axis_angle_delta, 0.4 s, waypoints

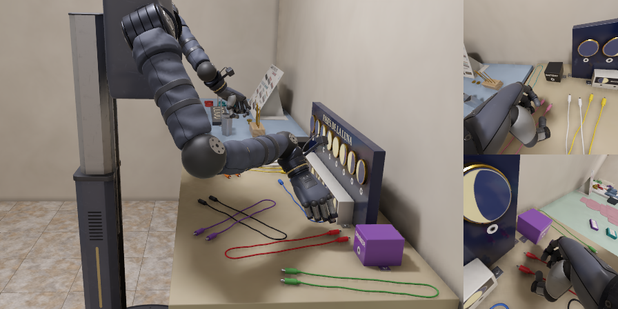R 515 -266 47, 33 9 -94, 28 -96 0, 12, tips 18 28 106, 18 66 108, 6 43 74, -10 40 66, -22 39 60. L 347 379 164, 22 -26 -94, -77 -64 0, 12, tips 17 -28 106, 18 -66 108, 6 -43 74, -10 -40 66, -21 -39 60. Base. Camera 186 -1346 558, 7 95 -30, 100 -7 2

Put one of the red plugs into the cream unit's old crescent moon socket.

right position: 2.3 1.4 -4.9; rotation: -0.08 -0.56 -0.83 0.4; gripper: 1.2; thumb: -0.1 -0.1 0.0; index: 0.0 0.0 0.0; middle: 0.0 0.1 0.0; little: 0.0 0.0 0.0
left position: 0.0 0.0 0.0; gripper: 1.2; thumb: 0.0 0.1 0.1; index: 0.0 0.0 0.0; middle: 0.0 0.0 0.0; little: 0.0 0.0 0.0
base: 0.0 0.0 0.0
